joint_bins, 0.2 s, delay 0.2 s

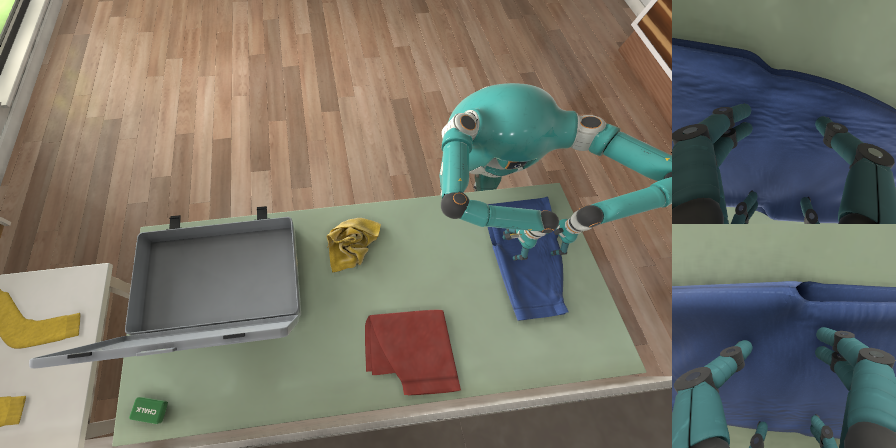R joints 116 41 -76 101 91 -89 -103, 465 3 28, 0 0 -100, -99 -15 0, 71, tips 0 -45 145, 12 44 147, -12 44 146. L joints 129 70 -98 122 -82 73 85, 442 155 29, 0 1 -100, 99 15 1, 71, tips 0 44 145, 12 -44 146, -12 -44 146. Torso joints 342. Base. Camera 953 -679 1269, -42 -1 -91, -3 100 0

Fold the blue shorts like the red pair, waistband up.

127 128 127 128 127 129 128 145 128 128 128 128 128 128 128 128 128 127 128 128 128 127 127 128 145 128 128 128 128 128 128 128 128 128 128 128 128 128
